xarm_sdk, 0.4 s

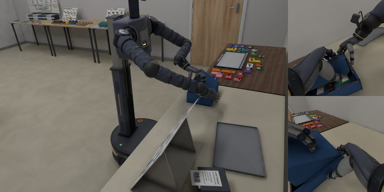R 594 -84 802, -33 52 -78, 84 54 0, 86, tips 15 -4 125, 21 98 126, 4 98 125, -12 98 121, -27 98 106. L 515 -42 869, 31 -32 -89, -94 4 -34, 60, tips 15 -9 124, 21 -82 126, 4 -85 125, -12 -86 121, -27 -81 109. Base. Camera 803 -1411 1543, -40 78 -48, 90 43 -6
right.set_servo_cartesian([594.1, -84.4, 801.9, 179.8, -38.4, 122.7])
right.set_gripper_position(765)
right.move_thumb(15.3, -3.7, 124.8)
right.move_index(20.9, 97.6, 125.7)
right.move_middle(3.5, 97.7, 124.8)
right.move_ring(-12.5, 98.2, 121.3)
right.move_little(-27.4, 97.6, 105.6)
left.set_servo_cartesian([514.7, -41.8, 869.1, -159.1, -16.7, -98.5])
left.set_gripper_position(531)
left.move_thumb(15.1, -8.6, 124.5)
left.move_index(20.9, -82.1, 125.6)
left.move_middle(4.4, -85.1, 125.1)
left.move_ring(-12.3, -85.8, 121.2)
left.move_little(-27.3, -81.2, 109.3)
base.move(0.0, 0.0, 0.0)

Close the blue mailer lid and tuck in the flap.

right.set_servo_cartesian([594.0, -84.2, 801.3, 180.0, -38.4, 122.8])
right.set_gripper_position(757)
right.move_thumb(15.3, -3.6, 124.8)
right.move_index(21.3, 94.7, 125.4)
right.move_ring(-12.5, 98.3, 121.3)
right.move_little(-27.3, 97.6, 105.6)
left.set_servo_cartesian([508.5, -41.8, 849.3, -151.4, -15.8, -100.7])
left.set_gripper_position(515)
left.move_thumb(15.2, -10.8, 124.5)
left.move_index(20.8, -82.9, 125.6)
left.move_middle(4.1, -83.4, 125.2)
left.move_ring(-12.6, -85.3, 121.3)
left.move_little(-27.4, -81.3, 109.4)
